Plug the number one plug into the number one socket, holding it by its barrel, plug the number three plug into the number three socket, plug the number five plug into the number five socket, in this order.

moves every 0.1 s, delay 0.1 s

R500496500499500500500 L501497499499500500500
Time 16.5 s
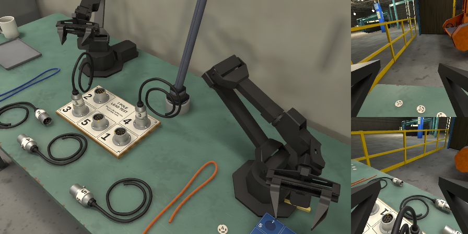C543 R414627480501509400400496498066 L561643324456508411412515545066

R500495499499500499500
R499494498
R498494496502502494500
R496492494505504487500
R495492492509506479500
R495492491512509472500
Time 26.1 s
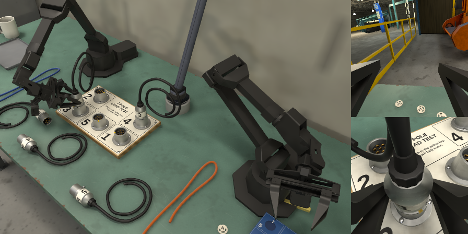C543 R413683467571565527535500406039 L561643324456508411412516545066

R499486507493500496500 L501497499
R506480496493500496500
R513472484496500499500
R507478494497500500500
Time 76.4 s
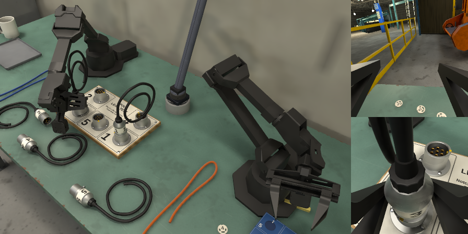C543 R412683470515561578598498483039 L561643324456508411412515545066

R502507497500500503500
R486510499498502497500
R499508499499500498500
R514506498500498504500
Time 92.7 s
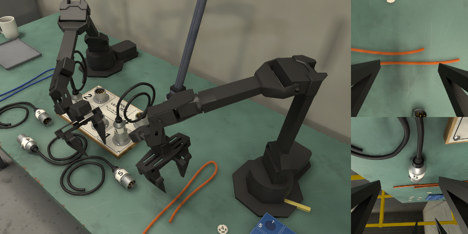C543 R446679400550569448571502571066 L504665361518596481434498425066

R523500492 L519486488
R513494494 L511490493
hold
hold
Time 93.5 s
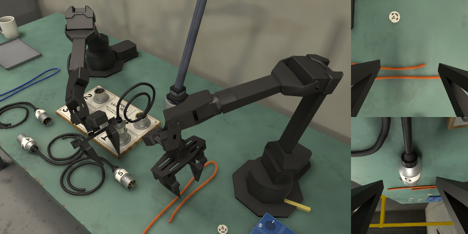C543 R455684395550568446572502569054 L510663358518597481435498424066

R522520479497500500500
R518516482
R513508486
R509500489
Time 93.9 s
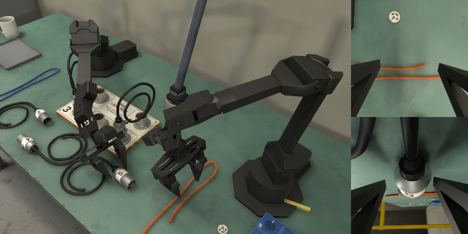C543 R461693389550568446572502569054 L510663358518597481435498424066

hold
hold
R503489496497500500460
R502489496498500499460
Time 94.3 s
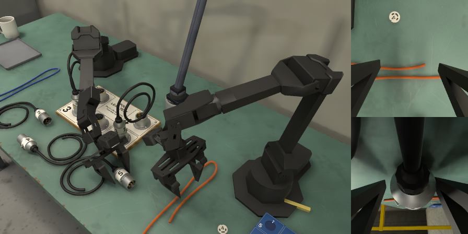C543 R463694388550568446572503569054 L510663358518597481435498424066

R502489496498500499460
R502489496498500499460
R502489496498500499490
R502489496498500499490
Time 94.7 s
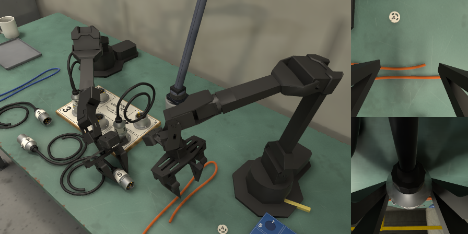C543 R463694388550568446572502569039 L510663358518596481435498424066

R502489497498500499490
hold
hold
R501489497
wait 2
R502467494495500499500
R503447493493500499500
R503432494
R504421495492500498500
R504421495
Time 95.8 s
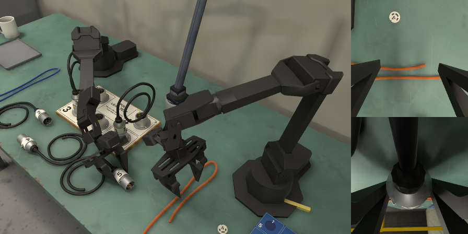C543 R463693388549569447572502569039 L510663358518596481435498424066

hold
R503443495
hold
R503450495
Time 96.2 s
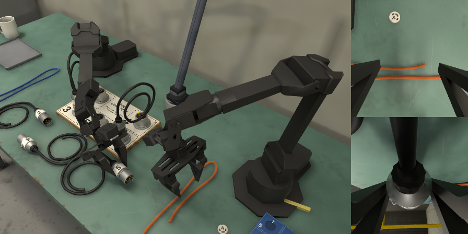C543 R463686388550568446572502569039 L510663358518596481435498424066

R502443494493502497500
R500433495496504495500
R499419500501509491500
R496409506505513487500
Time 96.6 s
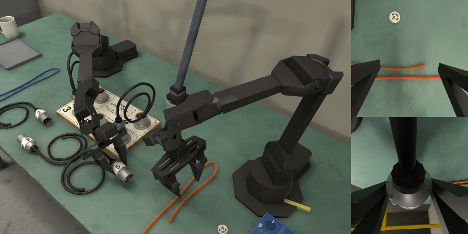C543 R463682389550569447575496566039 L510663358518596481435498424066

R493407512509518484500
R490411517512520482500
R487418520515522481500
R485426524516523481500
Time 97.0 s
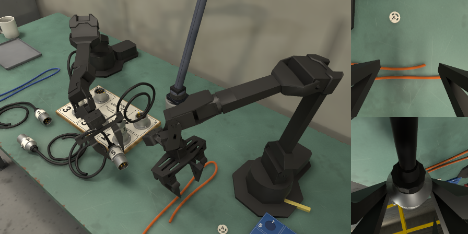C543 R461668393551571451585471545039 L510663358518596481435498424066

R485434526517524481500
R486438528517524480500
R486442529517525480500
R486446530518525480500
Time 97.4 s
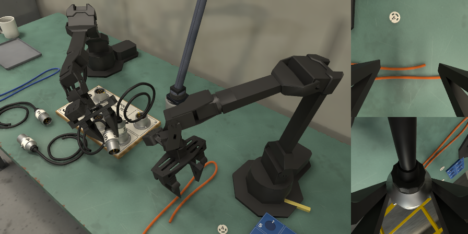C543 R457660401552573456584447510039 L510663358518596481435498424066

R485450531518525481500
R485454532518525481500
R485458533518525481500
R484462533518526481500
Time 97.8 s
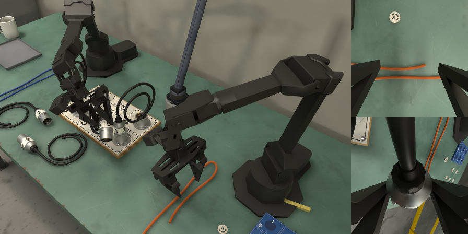C543 R453656408553574460572435476039 L510663358518596481435498424066

R483466534519526482500
R482470534519526482500
R482474535519526482500
R483478535519526483500
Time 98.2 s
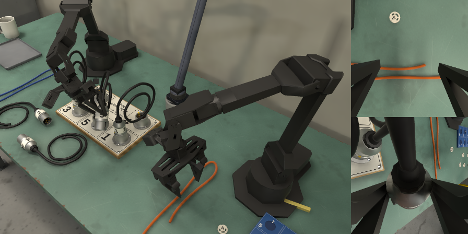C543 R447655419556575465544437436039 L510663358518596481435498424066

R483481536520526483500
R483483536520526483500
R483486537520526483500
R484490536520526484500
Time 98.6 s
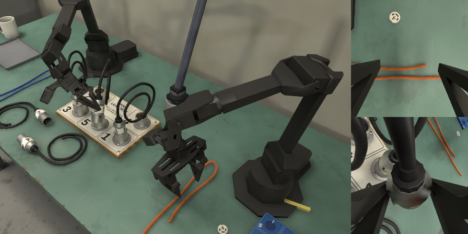C543 R442658430559574469512453413039 L510663358518596481435498424066

R484494535520526484500
R485498534520525485500
R486501532519524486500
R488504529516522488500
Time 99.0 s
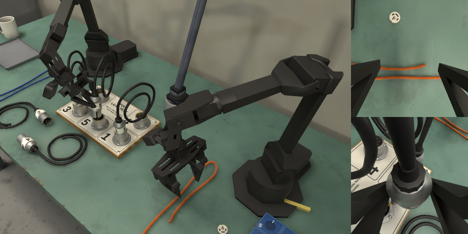C543 R437663440563573472482479404039 L510663358518596481435498424066

R491509523512516491500
R494513515508511494500
R497507508503506496500
R499500503
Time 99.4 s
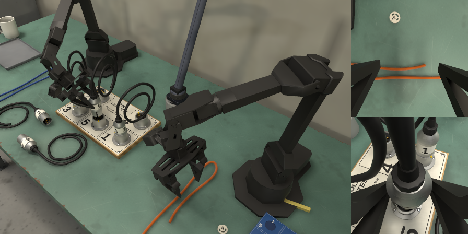C543 R435670447564572474468495405039 L510663358518596481435498424066

hold
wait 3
R499495498
R499498498499501500500
R499499498
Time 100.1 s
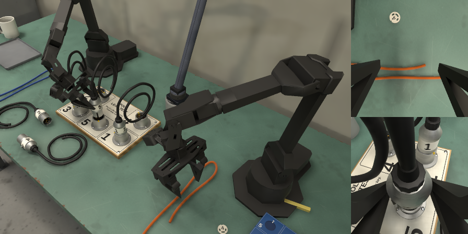C543 R434671447564572474467495406039 L510663358518596481435498424066

R499500498
R500500498
R500500498
hold
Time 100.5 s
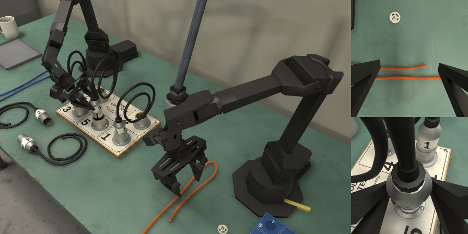C543 R434672447564572474467495406039 L510663358518596481435498424066

hold
R501498499
R501499500
R501500501
R501500500
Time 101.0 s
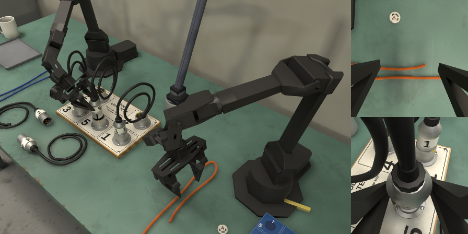C543 R434673447564572474467495406039 L510663358518596481435498424066

hold
hold
R501497499
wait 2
R501495497499500499500
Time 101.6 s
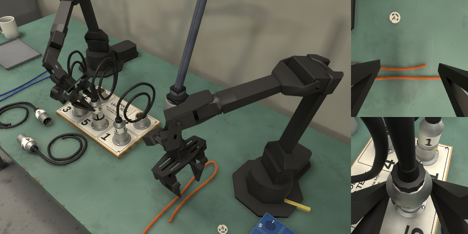C543 R434674447564572474467495406039 L510663358518596481435498424066

R501496496
R501500497
R501504498
R500504498
hold
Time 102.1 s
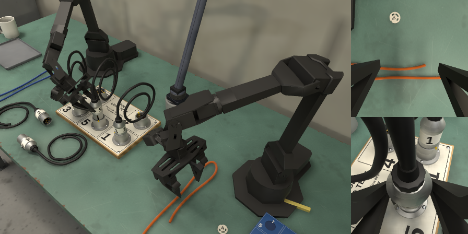C543 R434675447564572474468495406039 L510663358518596481435498424066

hold
R500501499500501500500
hold
R498498497501501500500
R495493495503502498500
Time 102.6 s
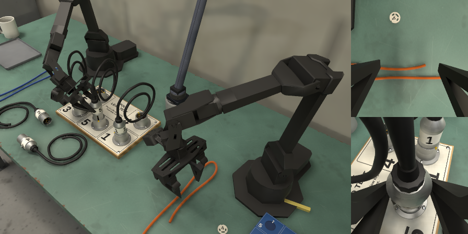C543 R434675447565572474467496406039 L510663358518596481435498424066

R498494499502501499500
R507498509499497500500
R505499507
R494492495501502499500
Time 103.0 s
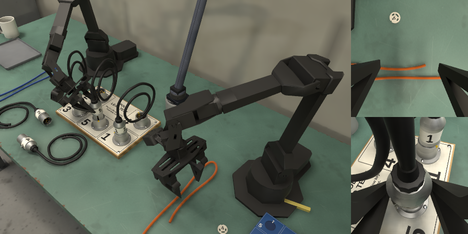C543 R434676448565572475468497405039 L510663358518596481435498424066

R491488491503503498500
R496491496501502499500
R501496500498499500500
R501497501
